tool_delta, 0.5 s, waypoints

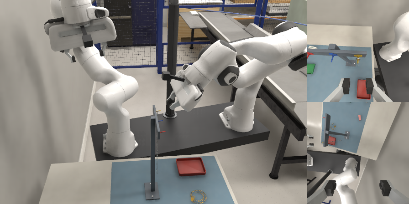R -209 321 846, 11 99 -5, -93 8 -36, 80. L 68 521 887, -66 74 -10, -15 0 99, 28. Camera 898, 0 50 86, 100 0 0

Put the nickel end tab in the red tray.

R500500500 L507500556496500504500
